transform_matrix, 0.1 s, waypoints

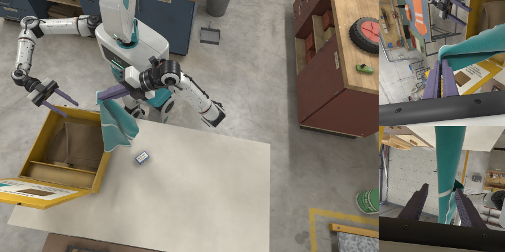R 448 -18 356, -14 97 -18, -99 -14 0, 58. L 385 209 630, 58 -65 -50, -33 37 -87, 4. Base. Camera 586 634 1330, -39 -17 -90, -60 79 11
right matrix: 0.022 -0.990 -0.139 0.448 -0.178 -0.141 0.974 -0.018 -0.984 0.003 -0.179 0.356; gripper: 0.058
left matrix: -0.745 -0.333 0.578 0.385 -0.667 0.373 -0.645 0.209 0.000 -0.866 -0.500 0.630; gripper: 0.004
base: 0.000 0.000 0.000

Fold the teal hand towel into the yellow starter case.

right matrix: 0.022 -0.990 -0.138 0.448 -0.188 -0.140 0.972 -0.017 -0.982 0.005 -0.189 0.356
left matrix: -0.833 -0.275 0.480 0.384 -0.553 0.411 -0.725 0.208 0.002 -0.869 -0.494 0.630; gripper: 0.000
base: 0.000 0.000 0.001
